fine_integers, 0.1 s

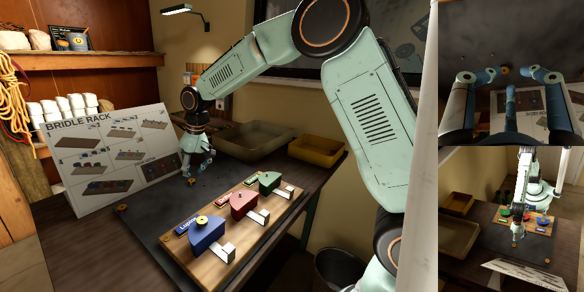R 500 147 90, 15 5 -99, 40 91 11, 38, tips 0 -27 146, 23 13 147, -24 13 147. Base. Camera -48 410 446, 75 -52 -41, -56 -83 0
49976,14676,8952,6228,29422,1222,3808,0,-2708,14650,2336,1343,14659,-2357,1336,14664,0,0,0

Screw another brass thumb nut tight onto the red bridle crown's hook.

52550,13632,8346,1843,31126,176,3798,0,-2651,14649,2339,1353,14654,-2281,1348,14658,-8,5,0
